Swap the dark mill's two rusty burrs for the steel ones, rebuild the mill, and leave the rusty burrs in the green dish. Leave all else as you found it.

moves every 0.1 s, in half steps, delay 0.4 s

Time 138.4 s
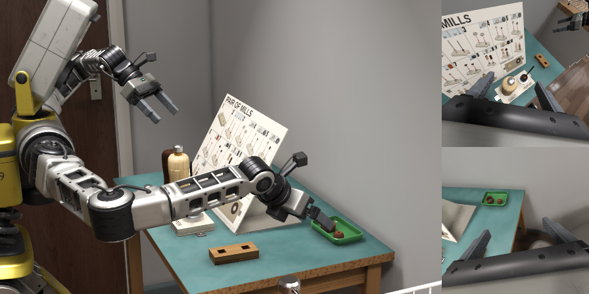C518 R544659604554566551569500427110e448630547 L460628707567567467456499410086e384610783

L475572576502520501500
L477572573503518499500
L480558561503514499500
L485542542502512501500
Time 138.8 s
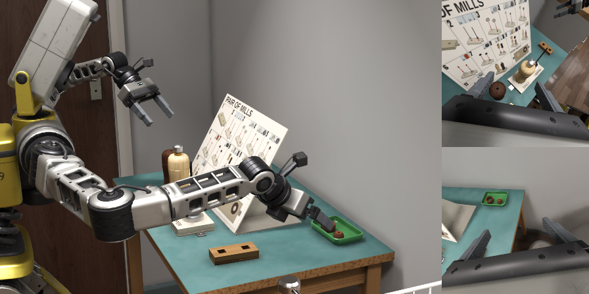C518 R544659604554566551569500427110e448630547 L453640729561566456442499419086e357624786

L493522522
L497508508500502500500
hold
hold
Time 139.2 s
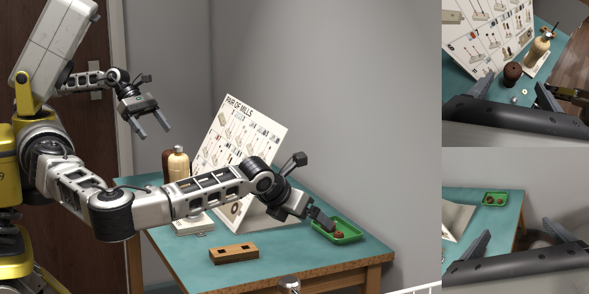C518 R544659604554567551569500427110e448630547 L448653743555567450432500426086e347627785

L512512489
L523528479
L532540468
L535546463
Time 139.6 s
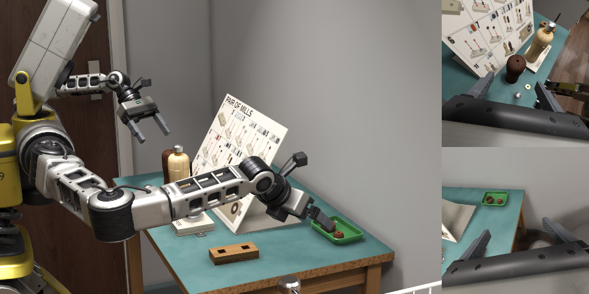C518 R544659604554567551569500427110e448630547 L447655745554567448431500428086e347627785

L538548463
L536546466
L530538472e542502505
L520526480
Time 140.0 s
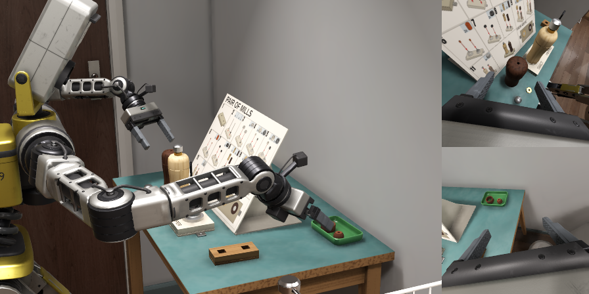C518 R544659604554567551569500427110e448630547 L453662740554567448431500428086e354628786

L511512490
L502506497
hold
L500500500500500500460
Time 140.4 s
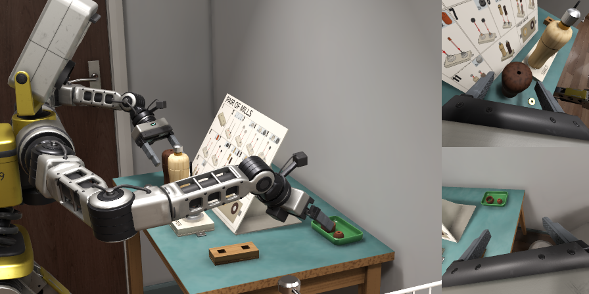C518 R544659604554567551569500427110e448630547 L460671733554567448431500428086e364629787

hold
hold
hold
hold
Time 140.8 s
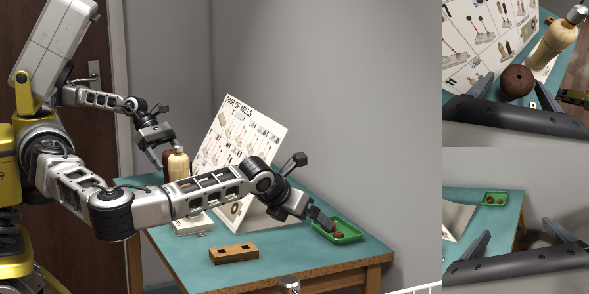C518 R544660604554567551569500427110e448630547 L461672732554567448431500428086e364629787

hold
L501470498
L502440497500498500500
L513416487500490500500
L525402476500482500500
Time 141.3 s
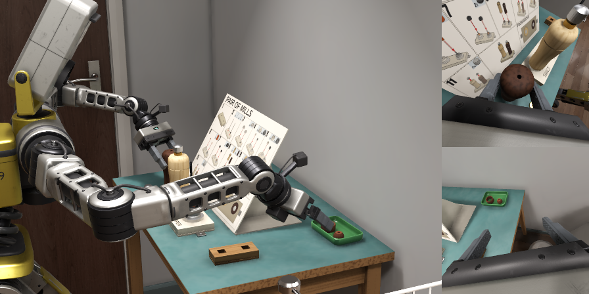C518 R544659604554567551569500427110e448630547 L461672732554567449431500428057e364629787

L532398468500476500500
L534400465500474500500e554454494
L537400464500474500500
L537400464500472500500
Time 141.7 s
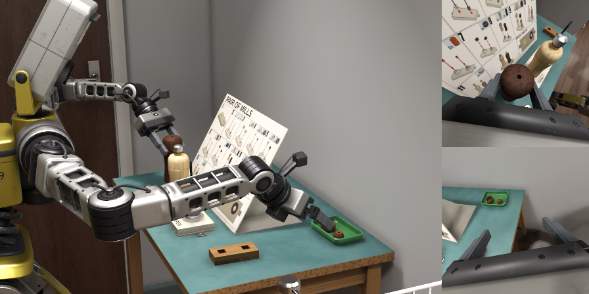C518 R544659604554567551569500427110e448630547 L463655730557567453436500423057e368626787

L536406459498470499500
L537412450498470499500
L538428434500470500500
L536450418501472498500e581424438
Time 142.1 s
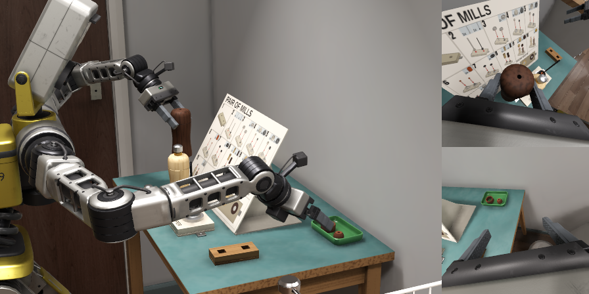C518 R544659604554567551568500427110e448630547 L471633722565567465453500412057e381615785

L530474405501472498500e578428427
L522490400498472499500e576436416
L508500396498472499500e568442408
L494506399498474499500e557448404
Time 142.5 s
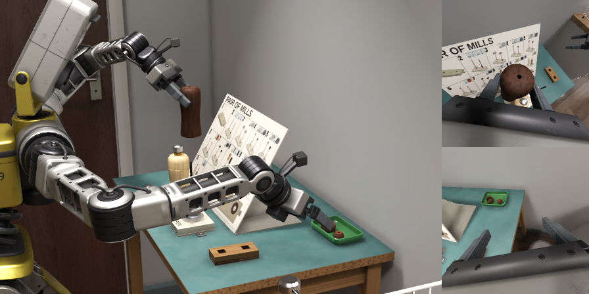C518 R544659604554567551568500427110e448630547 L479618708571567481474500404057e398600774

L484520414500478500500
L483538434500482500500
L489564465
L496584488
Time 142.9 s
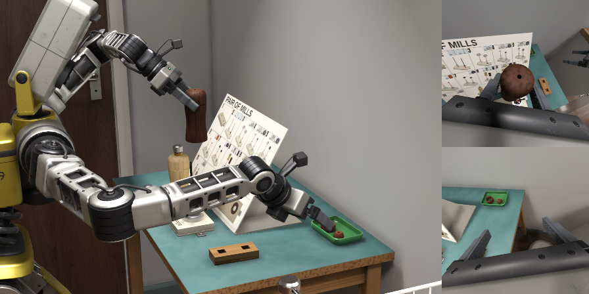C518 R544660604554567551568500427110e448630547 L481617685574567496494500400057e413586754

L498594499
L498592499e525532497
L498578499e520526494
L497560501
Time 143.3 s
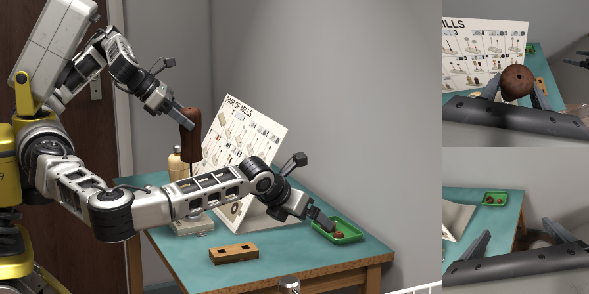C518 R544659604554567551569500427110e448630547 L479630676575567502502500400057e420587745

L499534502
hold
hold
hold
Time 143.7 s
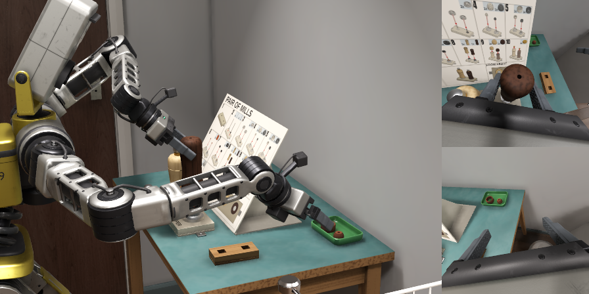C518 R544660604554567551569500427110e448630547 L479646676575567502502500400057e424592744

hold
L500504500
L500512500
L498516499
L498514499
L498520499
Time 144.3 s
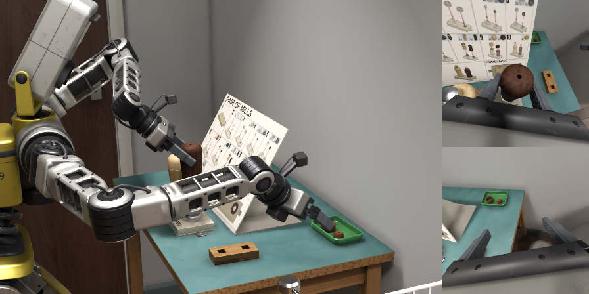C518 R544659604554567551569500427110e448630547 L479649676574567501502500400057e425594744

L498526499
L498528499500500504500
hold
hold
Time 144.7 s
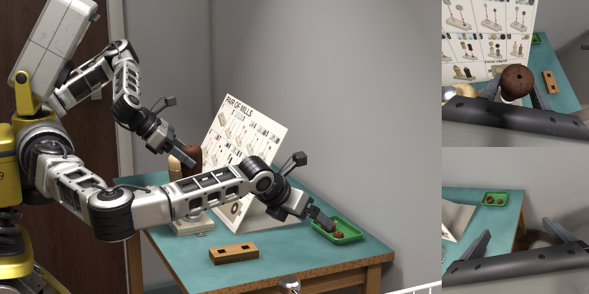C518 R544659604554566551569500427110e448630547 L479650676575566502502500400057e426594744

hold
hold
hold
L496510500
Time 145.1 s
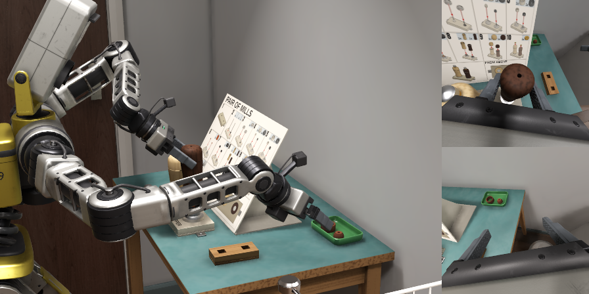C518 R544659604554566551569500427110e448630547 L479651676577564502503499400057e426595744

L496500500
hold
L498494499
hold
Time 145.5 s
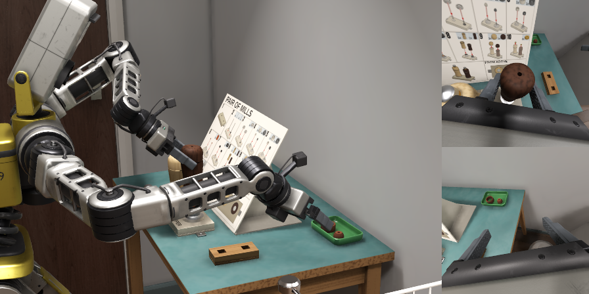C518 R544659604554566551569500427110e448630547 L479651676576565502503499400057e426595744

hold
L501500498
hold
L503500499
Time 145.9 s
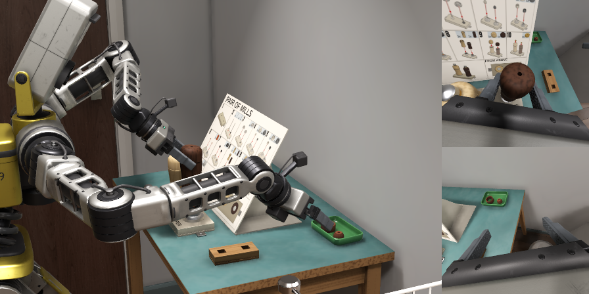C518 R544659604554567551569500427110e448630547 L478651676575567501502500400057e426595744

hold
L502500501
L501500503
hold
L499500502
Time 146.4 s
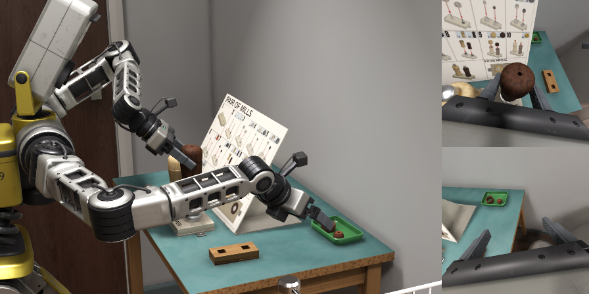C518 R544659604554567551569500427110e448630547 L479651676575567501502500400057e426595744

L499500502
L499500502
L497500501
L496502500
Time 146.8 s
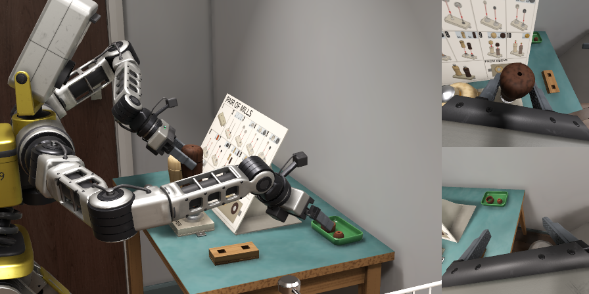C518 R544659604554567551569500427110e448630547 L479651676575567501502500400057e426595744

L498512499
L501522498e506504494
L501516498
hold
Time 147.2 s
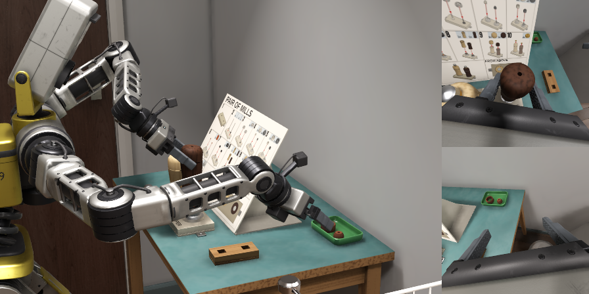C518 R544659604554567551569500427110e448630547 L479651677575567501502500400057e426595744

hold
L500520500
L500540500
L500542500
